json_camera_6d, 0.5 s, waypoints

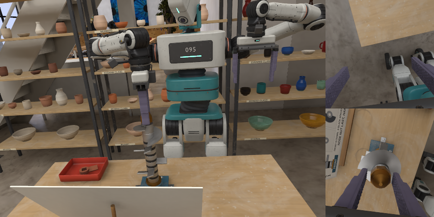R -56 31 745, 8 93 35, -2 -35 94, 52. L 366 -119 880, 8 93 35, -99 3 16, 128. Base. Camera 587, -8 -93 -35
{"right": {"position": [-0.056, 0.031, 0.745], "rotation": [-0.996, 0.083, 0.012, -0.018, -0.351, 0.936], "gripper": 0.052}, "left": {"position": [0.366, -0.119, 0.880], "rotation": [-0.135, 0.360, -0.923, -0.987, 0.028, 0.155], "gripper": 0.128}, "base": [0.000, 0.000, 0.000]}

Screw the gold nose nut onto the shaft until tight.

{"right": {"position": [-0.056, 0.031, 0.745], "rotation": [-0.619, 0.326, -0.714, -0.781, -0.158, 0.604], "gripper": 0.030}, "left": {"position": [0.366, -0.119, 0.880], "rotation": [-0.135, 0.360, -0.923, -0.987, 0.028, 0.156], "gripper": 0.128}, "base": [0.000, 0.000, 0.000]}
